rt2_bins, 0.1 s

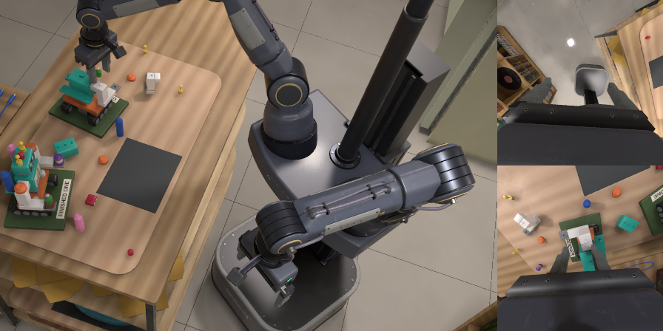R 424 -543 1045, 0 0 -100, 94 33 0, 42. L 475 198 1190, 0 0 -100, 0 -100 0, 110. Base. Camera 860 433 2237, -42 -36 -83, -79 60 13

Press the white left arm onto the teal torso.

0 119 128 127 128 128 101 157 128 128 128 128 128 128 0 128 128 128
